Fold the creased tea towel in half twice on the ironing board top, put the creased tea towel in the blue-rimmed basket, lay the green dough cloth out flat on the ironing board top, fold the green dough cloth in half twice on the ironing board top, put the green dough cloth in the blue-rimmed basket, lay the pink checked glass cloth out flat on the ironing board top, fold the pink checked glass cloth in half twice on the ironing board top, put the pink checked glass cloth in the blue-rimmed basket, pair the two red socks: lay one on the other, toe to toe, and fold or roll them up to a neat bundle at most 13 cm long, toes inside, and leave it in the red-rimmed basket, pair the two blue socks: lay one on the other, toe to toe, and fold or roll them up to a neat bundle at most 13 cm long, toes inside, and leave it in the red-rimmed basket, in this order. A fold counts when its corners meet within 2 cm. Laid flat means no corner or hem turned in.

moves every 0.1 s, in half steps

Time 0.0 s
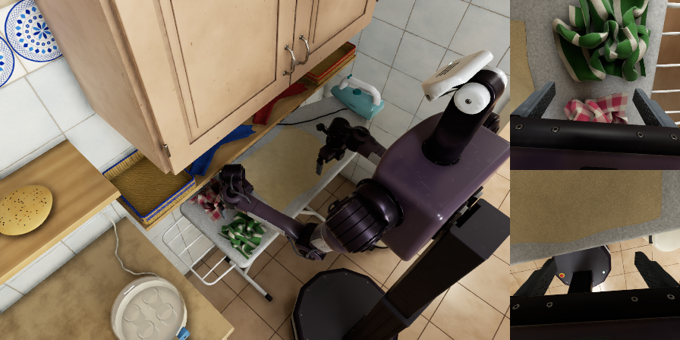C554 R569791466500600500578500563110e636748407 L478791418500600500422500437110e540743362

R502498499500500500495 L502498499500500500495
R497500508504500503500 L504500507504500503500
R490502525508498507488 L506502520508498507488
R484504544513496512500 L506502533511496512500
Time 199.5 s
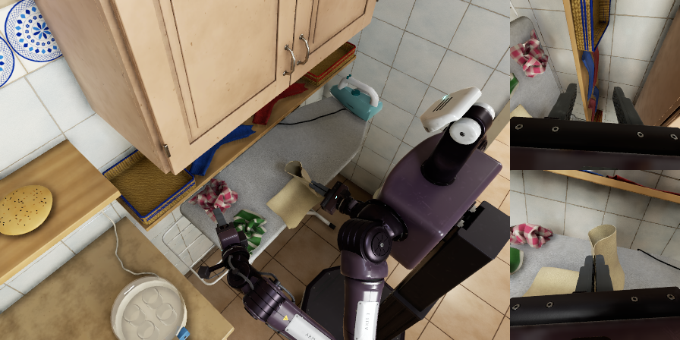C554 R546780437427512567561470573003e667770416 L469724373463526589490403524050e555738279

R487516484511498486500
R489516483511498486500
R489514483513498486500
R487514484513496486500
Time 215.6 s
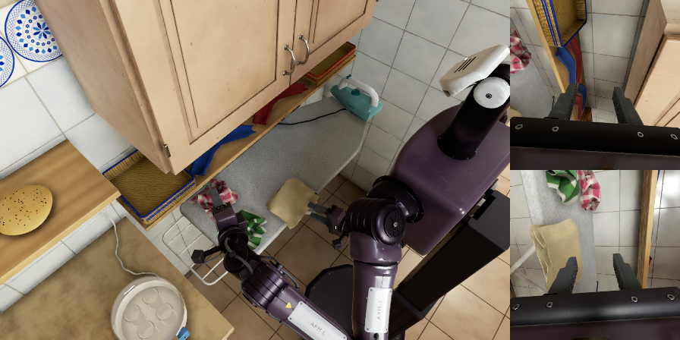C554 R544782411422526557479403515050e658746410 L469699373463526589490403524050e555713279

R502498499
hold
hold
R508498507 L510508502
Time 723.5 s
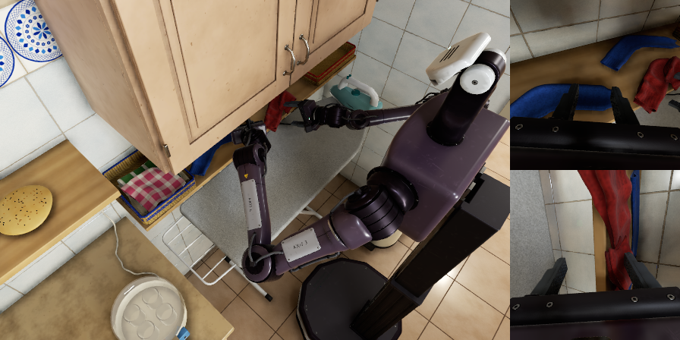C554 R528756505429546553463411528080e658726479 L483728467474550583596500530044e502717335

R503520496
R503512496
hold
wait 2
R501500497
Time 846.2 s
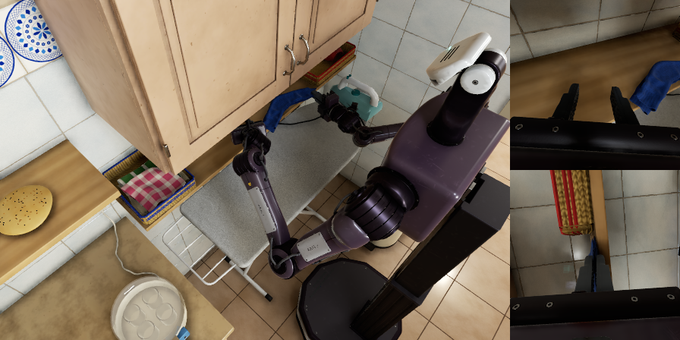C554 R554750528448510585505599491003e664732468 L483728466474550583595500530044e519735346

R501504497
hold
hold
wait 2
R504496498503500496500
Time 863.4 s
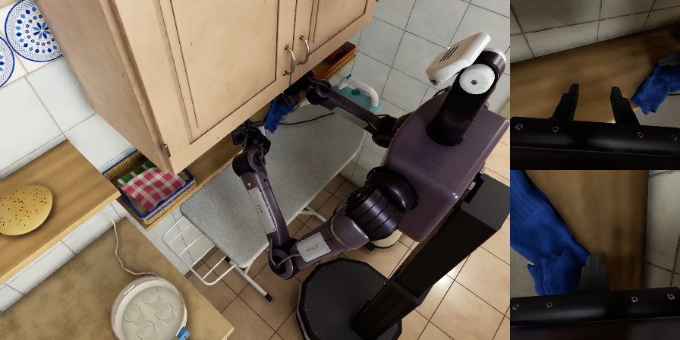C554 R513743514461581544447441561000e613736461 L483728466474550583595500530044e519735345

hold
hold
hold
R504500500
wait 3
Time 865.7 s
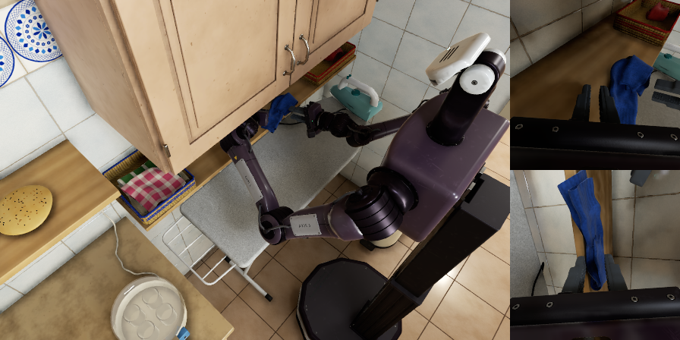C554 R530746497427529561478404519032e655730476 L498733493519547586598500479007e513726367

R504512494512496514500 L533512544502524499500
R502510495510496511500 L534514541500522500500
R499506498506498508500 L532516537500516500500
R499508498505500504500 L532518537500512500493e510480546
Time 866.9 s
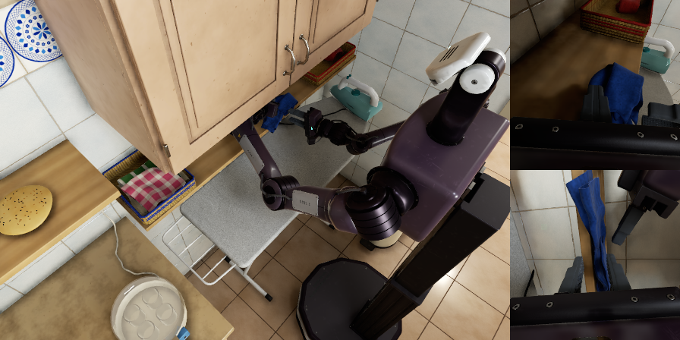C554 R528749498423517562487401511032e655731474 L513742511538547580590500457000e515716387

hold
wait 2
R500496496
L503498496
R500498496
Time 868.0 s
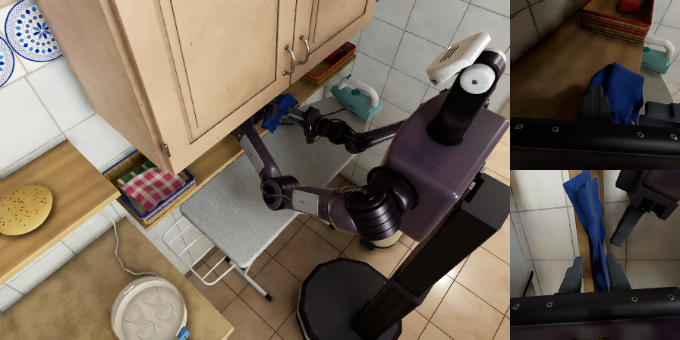C554 R527749499423517562487401511032e654731474 L513743511538547580590500457000e516716387

R494494505500500500495 L503506496
R494494505 L504508498
R495492503500500500490 L504508498
R497488499 L504508498
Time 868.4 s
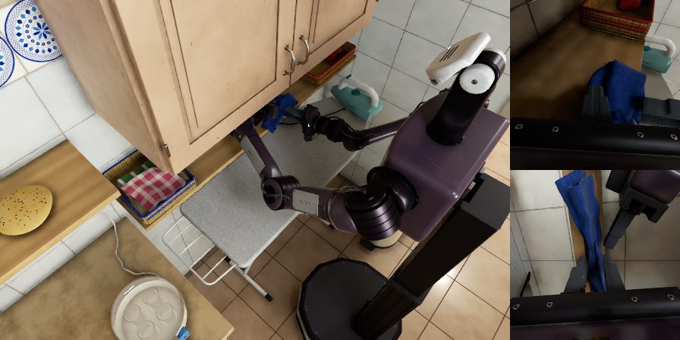C554 R526748500423517562487402511022e653731475 L513745511538547580590500457000e516716387

R499486498500500500496 L503510496
R500488500 L501508497
R498490501 L501504497
L503500496
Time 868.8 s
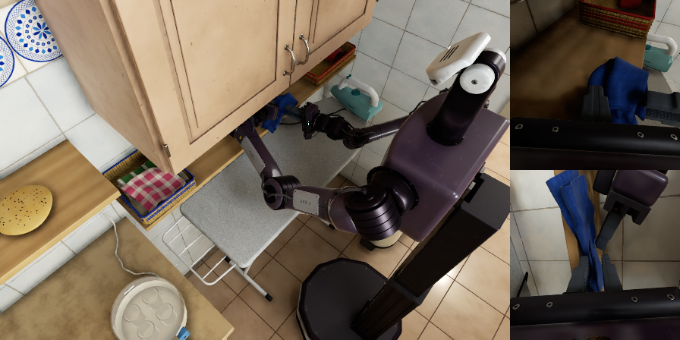C554 R525746501423517562487402511018e653730475 L513747512538547580590500457000e516716387

hold
hold
R500498496
hold
hold
R501498497502500499497
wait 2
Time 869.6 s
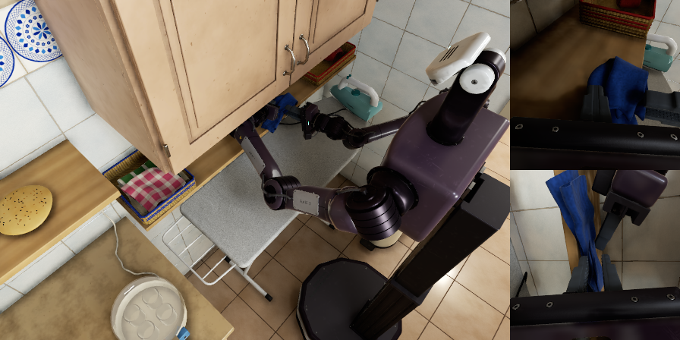C554 R525746501423517562486402511018e653731475 L513747512538547580590500457000e516717387

R500500496500500500493
R500502496500500500494
R501502497
R501502497500500500492
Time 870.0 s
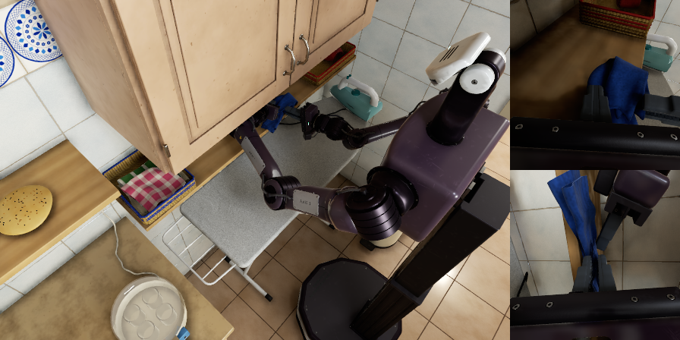C554 R525746501423517562486402511008e653731475 L513747512538547580590500457000e516717387

R501502497
R503502496
R503504496
hold
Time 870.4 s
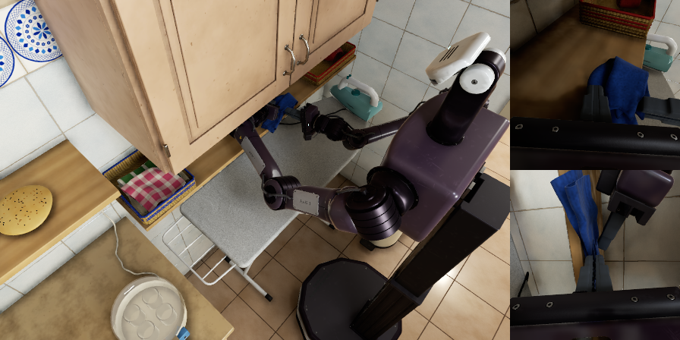C554 R525747501423517562486402511002e653731475 L513747512538547580590500457000e516717387

hold
hold
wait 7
R498496496500502500500
R495494496499506498500
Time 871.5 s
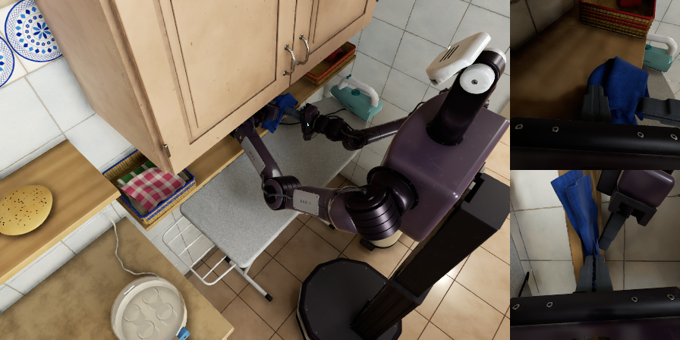C554 R525747501424518563486402511002e653731475 L513747512538547580590500457000e516717387

R494492496499508498500
R492492497497508499500
R493494499497508499500
R493496499499510498500
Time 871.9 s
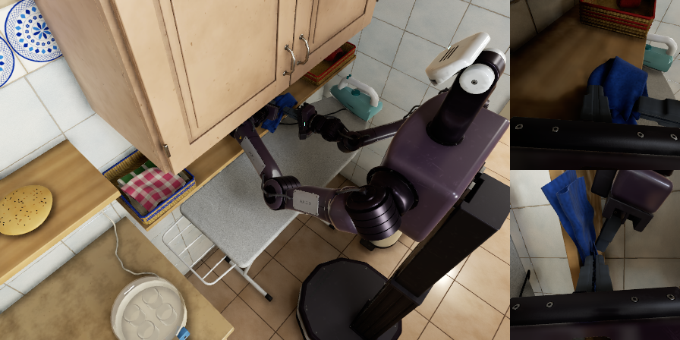C554 R523746501428520567486402514002e648733473 L513747512538547580590500457000e516717387

R493498499498510496500
R494496501498508496500
R492496502499508498500
R494498501497508499500
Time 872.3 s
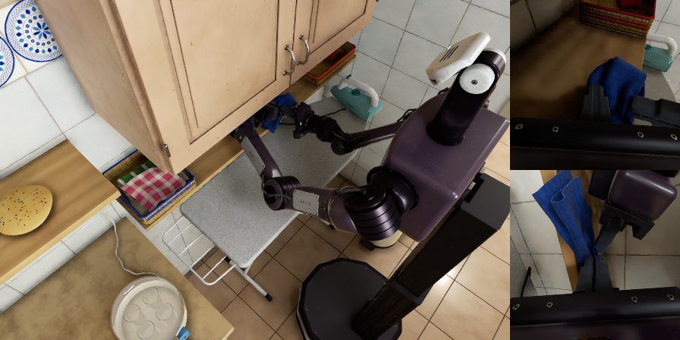C554 R521746502433522571485402516002e642736471 L513747512538547580590500457000e516717387

hold
R501498497
R501498497
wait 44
R499498498
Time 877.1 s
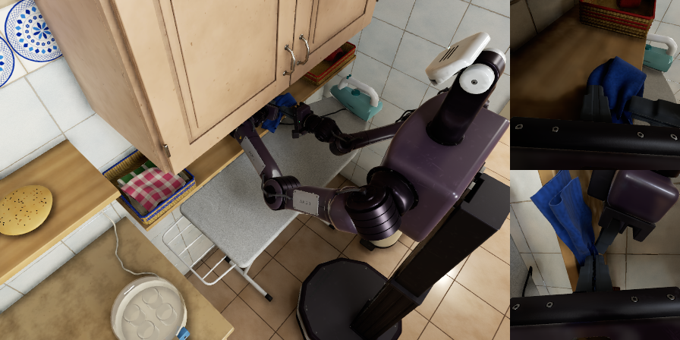C554 R521746502434523572485403517002e641736470 L513747512538547580590500457000e516717387

R498498501
R498498501500498500500
R498498501
R500498500502498499500
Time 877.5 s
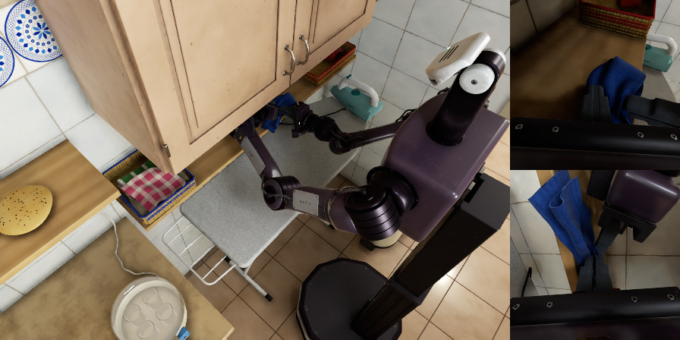C554 R520746503434523571485403517002e641736470 L513747512538547580590500457000e516717387

hold
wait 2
R501498497500500500510
R501498497500500500508
hold
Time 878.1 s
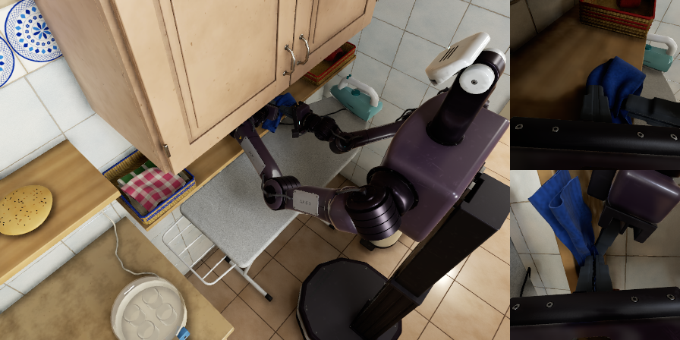C554 R520746503433522571484403516002e641736471 L513747512538547580590500457000e516717387

hold
hold
hold
R501498497500500500506
R501496497
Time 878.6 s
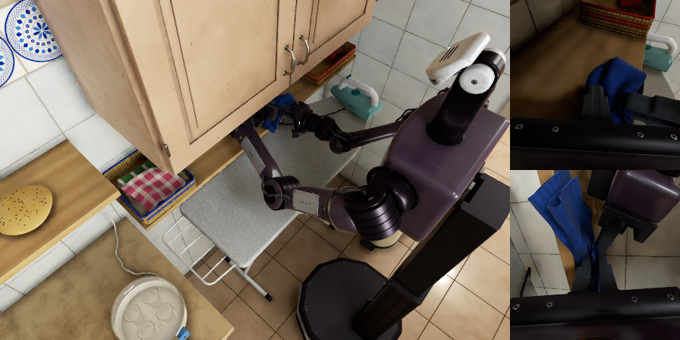C554 R520746503433523571484403516010e641736471 L513747512538547580590500457000e516717387

R501494497500500500510
R499492498
R499492498
R501492497
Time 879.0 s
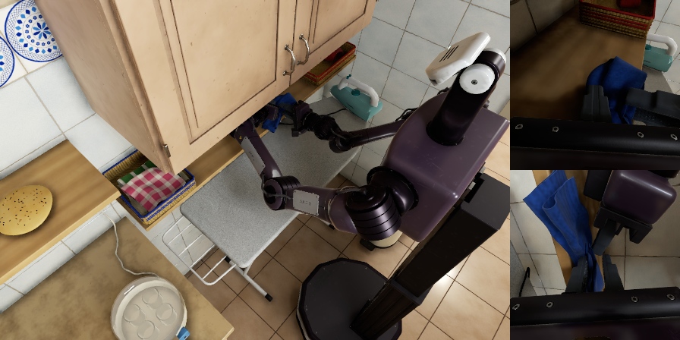C554 R520745503433523571484403516020e641736471 L513747512538547580590500457000e516717387

R501492497
hold
R501494497
hold
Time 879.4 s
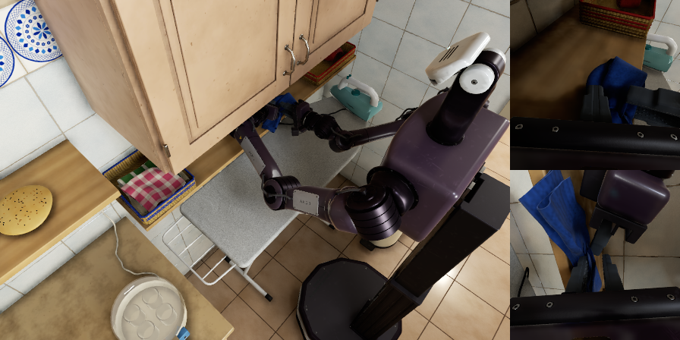C554 R520744503433523571484403516020e641735471 L513747512538547580590500457000e516717387

hold
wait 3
R499498498501500502496
R499498498501500502492
R501500497500500500500
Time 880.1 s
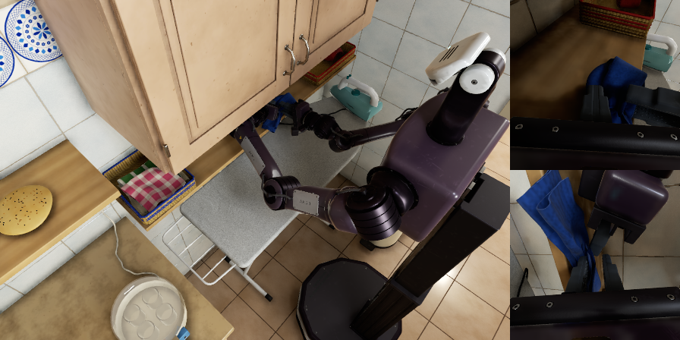C554 R520744503433522571485402516016e641735471 L513747512538547580590500457000e516717387

R501502497500500500493
R503504496
R503502496500500500492
R503502496
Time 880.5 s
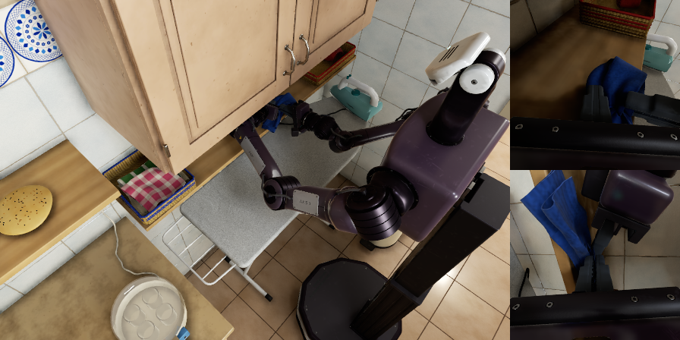C554 R520744503433522571485403516003e641736471 L513747512538547580590500457000e516717387

R501502497
R500504496
hold
R503502496
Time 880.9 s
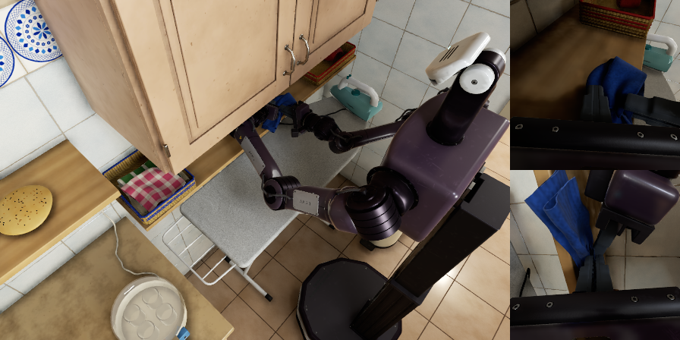C554 R520745503433522571485403516003e641736470 L513747512538547580590500457000e516717387

hold
hold
hold
hold
L496486497
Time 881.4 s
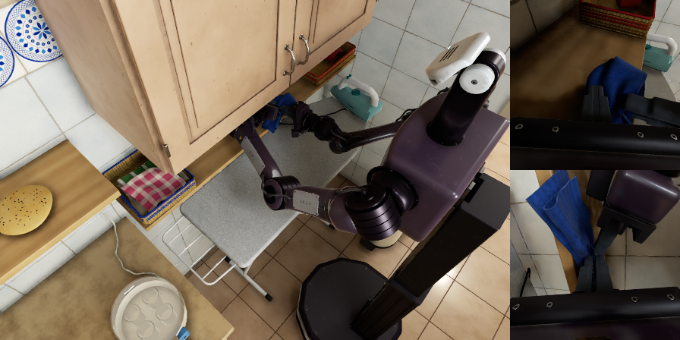C554 R520746503433522571485403516003e641736470 L513747512538547580590500457000e516717387

L489472497
L484462486500496500500
L482458473500492500510
L479464463500488500507
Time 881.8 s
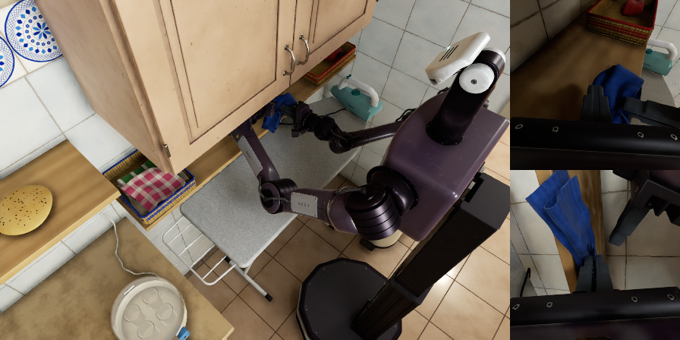C554 R520746503433522571485403516003e641736470 L509738508534547581592500461000e514717385

L477468460500484500512
L475476459500482500500
L473480455500482500516e502524465
L472484454497480499500
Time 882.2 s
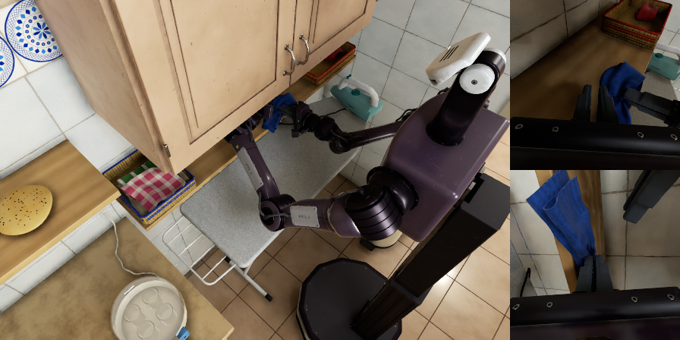C554 R520746503433522571485403516003e641736470 L503734499523548585597500474016e514723375

L475486455497480499516
L474486453498480501500
L474488453498480501507
L475490452498480501500
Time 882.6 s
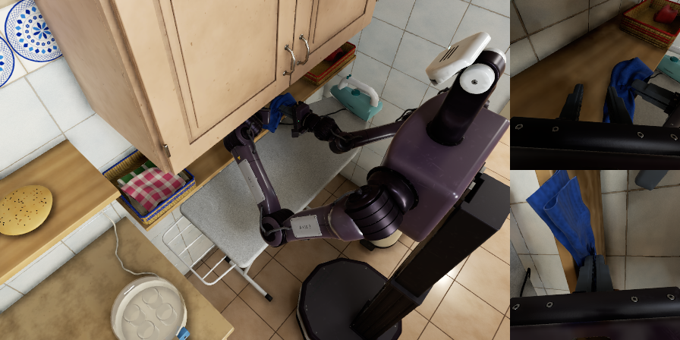C554 R520746503433522571485403516003e641736470 L497731489509549587599500490032e514727365

L478492453500480500503e507518465
L481494458500482500500e508516471
L485496467498486501500e505508479
L491496482
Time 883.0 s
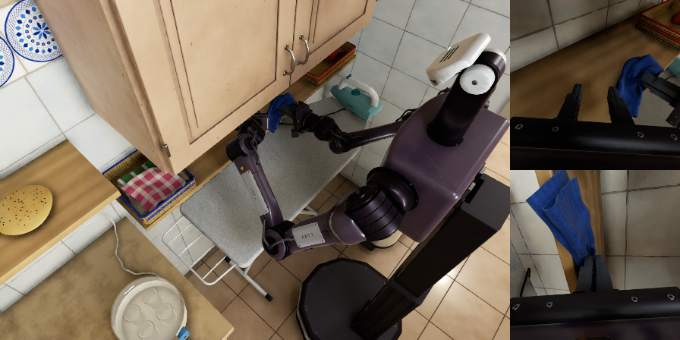C554 R520746503433522571485403516003e641736470 L492730481498550587600500502035e515731357

L500498496500498500500
R502498499
hold
hold
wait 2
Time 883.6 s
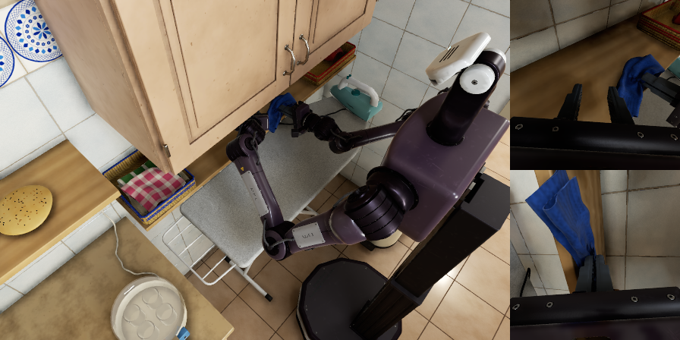C554 R520745503433522571485403516003e641736470 L492730481498550587600500502035e516731357

L504498498
hold
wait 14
R500494500495500496500
R500490500491500491500
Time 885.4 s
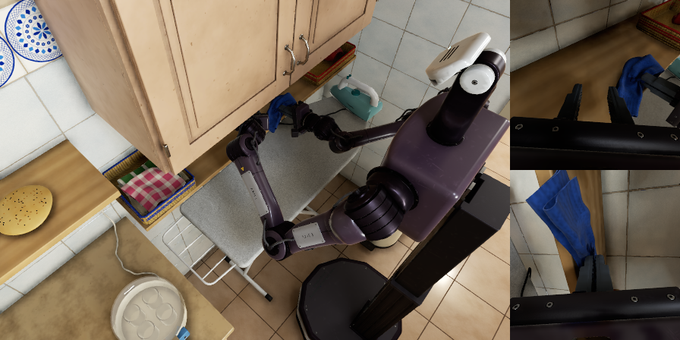C554 R520745503433524571483403518003e641736471 L492730481498550587600500502035e516731357

R499488498487500488500
R497488499486500487500
R496492500486500485500
R496496502484500486500
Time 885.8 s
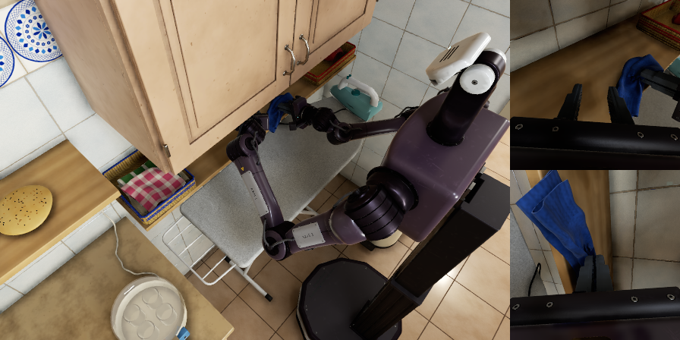C554 R519743503437538567474407527003e639735472 L492730481498550587600500502035e516731357

R496498502484500486500
R496498502484500486500
R500498500484500486500
R501500497484500486500
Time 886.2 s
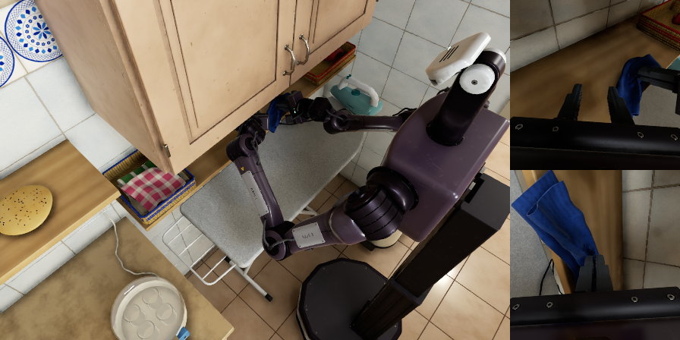C554 R518743504442553562464415539003e635736470 L492730481498550587600500502035e516731357

R503502496486500485500
R504504495486500485500
R504506495484500486500
R504506494484500486500
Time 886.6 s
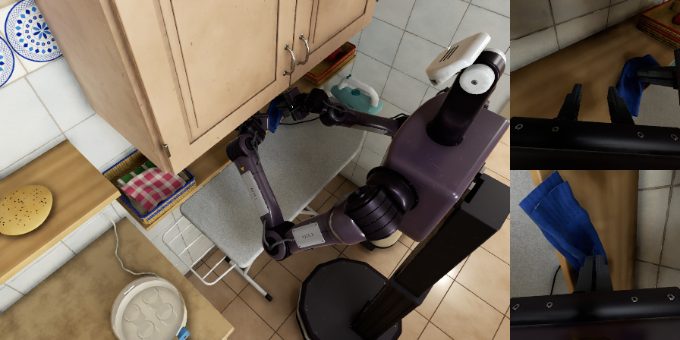C554 R518744504449566555455425549003e630739464 L492730481498550587600500502035e516731357

R502504495486500487500
R504502498490500489500
R504500498
hold
